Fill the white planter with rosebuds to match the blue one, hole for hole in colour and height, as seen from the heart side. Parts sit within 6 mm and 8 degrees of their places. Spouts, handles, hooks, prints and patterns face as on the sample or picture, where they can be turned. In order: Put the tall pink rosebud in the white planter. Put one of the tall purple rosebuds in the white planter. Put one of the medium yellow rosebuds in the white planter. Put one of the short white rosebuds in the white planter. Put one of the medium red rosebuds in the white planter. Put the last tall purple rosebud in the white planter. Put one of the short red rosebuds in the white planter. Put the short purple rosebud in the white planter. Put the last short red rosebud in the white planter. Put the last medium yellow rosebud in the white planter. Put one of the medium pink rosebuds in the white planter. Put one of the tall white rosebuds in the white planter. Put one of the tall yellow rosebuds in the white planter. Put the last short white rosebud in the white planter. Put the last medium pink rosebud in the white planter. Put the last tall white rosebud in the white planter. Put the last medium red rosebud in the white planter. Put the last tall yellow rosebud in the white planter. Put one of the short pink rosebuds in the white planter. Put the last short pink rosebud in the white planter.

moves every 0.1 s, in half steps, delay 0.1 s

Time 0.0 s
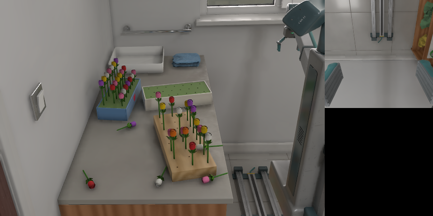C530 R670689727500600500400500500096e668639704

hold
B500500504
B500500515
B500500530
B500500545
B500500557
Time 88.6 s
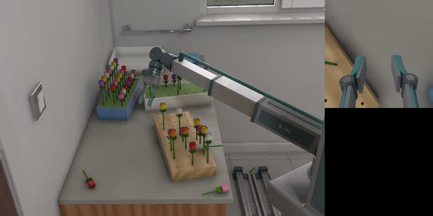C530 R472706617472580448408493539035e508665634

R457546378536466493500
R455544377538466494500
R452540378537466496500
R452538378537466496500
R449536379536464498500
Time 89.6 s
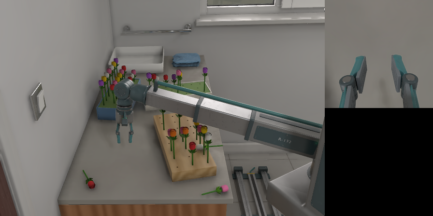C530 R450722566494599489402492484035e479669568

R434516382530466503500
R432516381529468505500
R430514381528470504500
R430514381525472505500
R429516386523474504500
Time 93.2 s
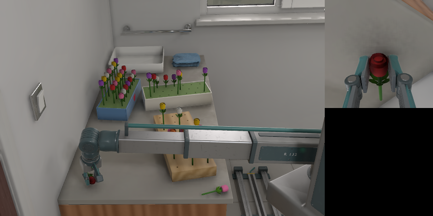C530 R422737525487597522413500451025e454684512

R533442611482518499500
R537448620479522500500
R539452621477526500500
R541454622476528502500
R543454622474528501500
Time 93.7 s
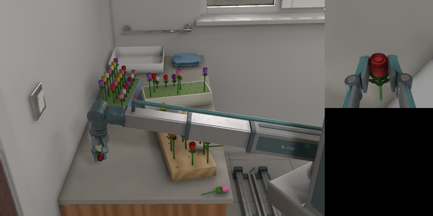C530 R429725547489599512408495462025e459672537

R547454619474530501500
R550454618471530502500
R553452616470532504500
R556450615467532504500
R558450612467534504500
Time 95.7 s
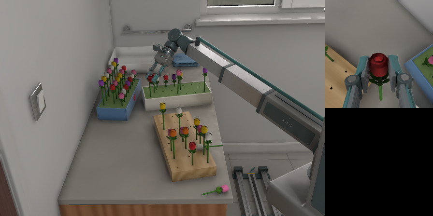C530 R482682641443566452427486567025e530651650

R569454609473528519500
R568456610475526520500
R563460607477524519500
R546474577485518514500
R524486539
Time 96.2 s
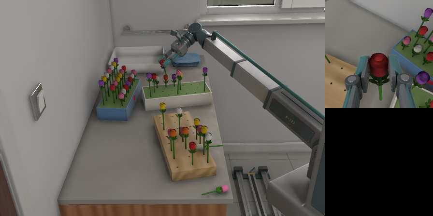C530 R497672664425548454444492582025e552651669

hold
hold
R500500500
hold
R511494520495504504500
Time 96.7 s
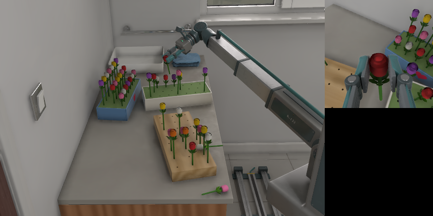C530 R500671669422544456448493585025e556652673

R532482557490510510500
R552474594484516516500
R562470616483518518500
R562476621483518518500
R562482621483518518500
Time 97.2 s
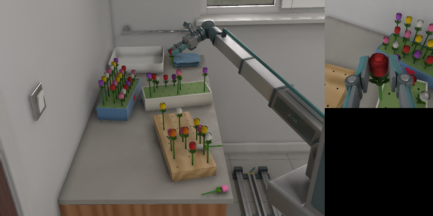C530 R508666684415533460456496590025e565653683

R562496621486516517500
R560514620489514515500
R551542605492510509500
R539574585
R524604555
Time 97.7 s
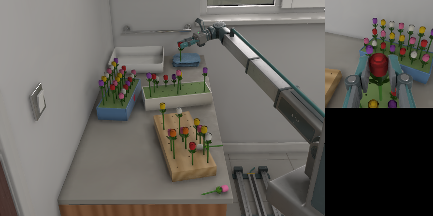C530 R521669708408520466465500594025e580660703

R514622529
R504628509
R502626501
R500606500
R500582500
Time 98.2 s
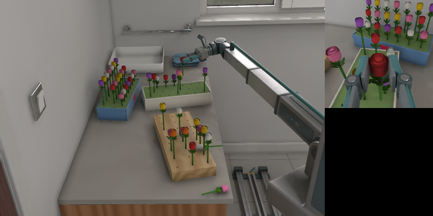C530 R523694714408520466466501594025e583682709

R500550500
R501524498
hold
hold
hold
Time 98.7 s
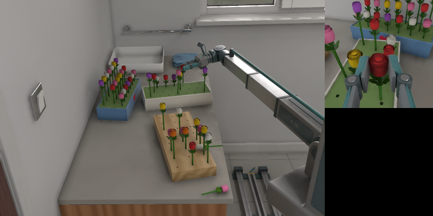C530 R523703713408520467466500594025e584692709

R499508502
R499514502
R499522502
R500524500
R500530500
R500536500
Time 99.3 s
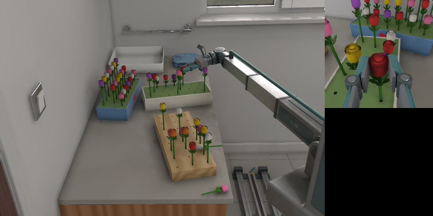C530 R523706714408520467466501594025e583695709

R500542500502498501500
R500542500
R500536500
R500528500500500500500
R500516500
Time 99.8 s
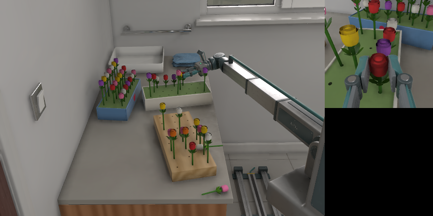C530 R523714714408520466465500594025e583702709

hold
hold
hold
R500500500500500500510
hold
hold
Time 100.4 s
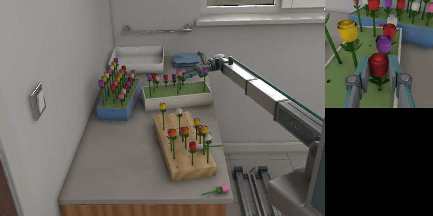C530 R523716714408520466465500594025e583704709

hold
R502498501
R506488501
R515472506498500499500
R529444510497500494500
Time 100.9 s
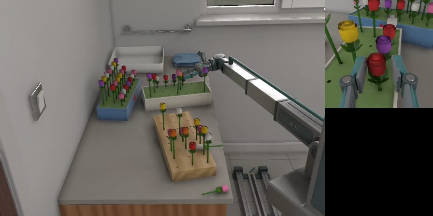C530 R524715714408520466465500594035e584704709

R539422513495498485500
R541412501493496480500
R537416480492496474500
R525430440492496470500
R515442405490496465500
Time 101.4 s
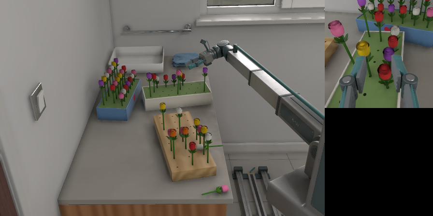C530 R531699714412529463464508593035e588687711

R504458376491496460500
R499470366490498457500
R498480363492500454500
R497486360493500452500
R499492361497502450500
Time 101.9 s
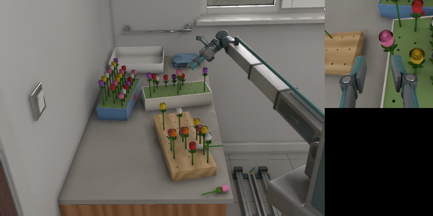C530 R532691687425552460468525591035e584668690

R499494361498502451500
R502500360503506451500
R503502361505508452500
R504506360509508452500
R503508361511510453500
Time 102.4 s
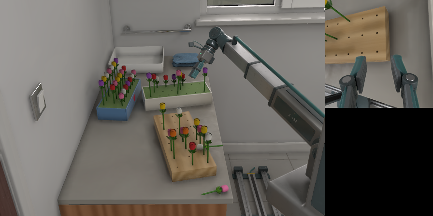C530 R532691658446575462483534592035e574655661

R503510361515510458500
R503510361516512461500
R503510361519512463500
R502510363520514465500
R500510364522514469500
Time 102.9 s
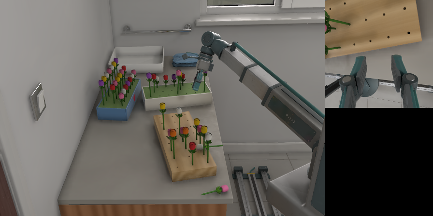C530 R532693628470592476501526597035e565649627

R498510363522512473500
R496512362522512478500
R495512364521512480500
R496516371519510483500
R494520381517508487500
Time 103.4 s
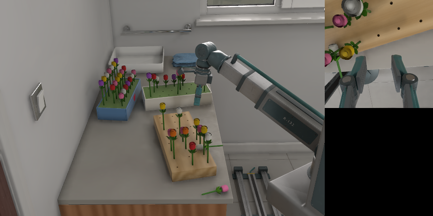C530 R532695599486599494514508599035e558649591

R495526412512506491500
R497526445507504495500
R498520476
hold
hold
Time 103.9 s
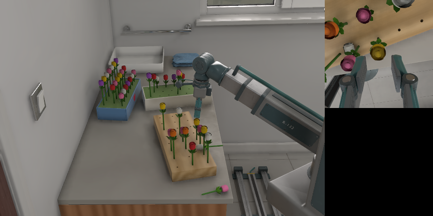C530 R531700584492600502517500598035e555653571

hold
hold
R498514499
R497528501
R496540500
R497546501
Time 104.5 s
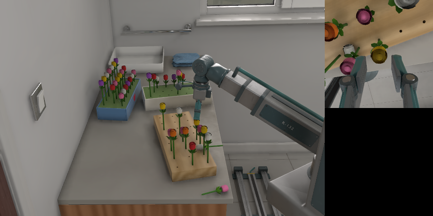C530 R530703584492600501517500598035e555655571

R498542499
R501536498
R500522500
R500512500
hold
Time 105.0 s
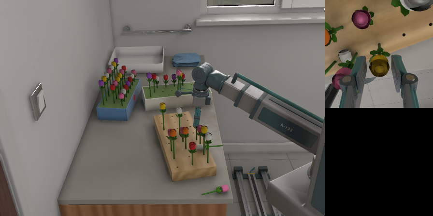C530 R530711584491600501517500598035e555661570

hold
R500500500500500500488
hold
hold
hold
hold
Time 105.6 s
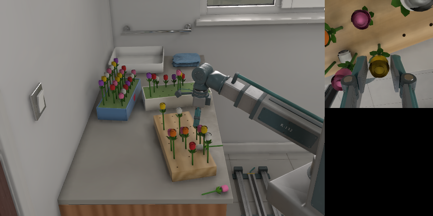C530 R530711584491600501517500598028e555662570

hold
R500498500
R500486500500500500497
R500466500
R500434500
R498408503
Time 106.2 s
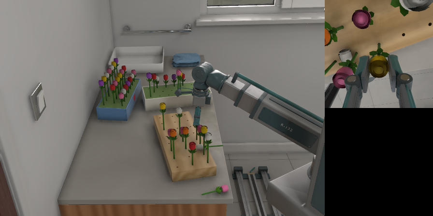C530 R530709584491600501517500598025e555660570

R492398518
R484402539
R474418573
R464434599
R457452619
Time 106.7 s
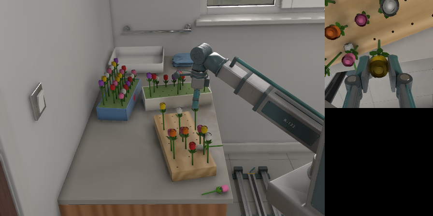C530 R528689589491600501517500598025e552643576

R453462627
R453470630
R453474630
R453476630
R453476630
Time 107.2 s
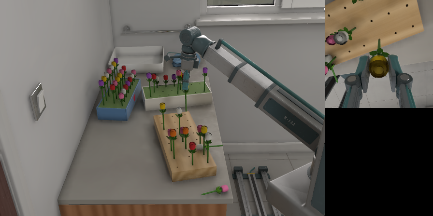C530 R519681616492600501517501598025e541634601

R453474630
R457476632502500501500
R458476633
R463476633
R467474633
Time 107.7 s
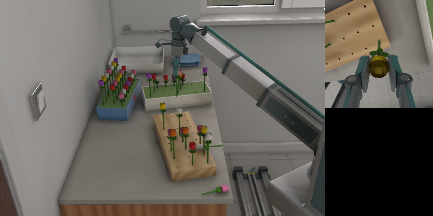C530 R509676644491600501517501598025e531629627

R472472634
R480470636
R486470637502500501500
R498472637
R506476635
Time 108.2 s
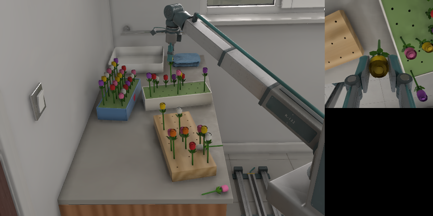C530 R504670672491600501517500599025e524622654

R514494621
R517516599501500503500
R513554565
R508584534
R503608511
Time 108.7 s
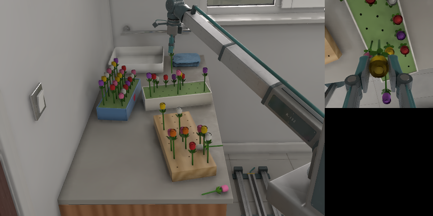C530 R506670697490599501517501599025e526622677

R501614503
R502594501
R502568501
R500536500
hold
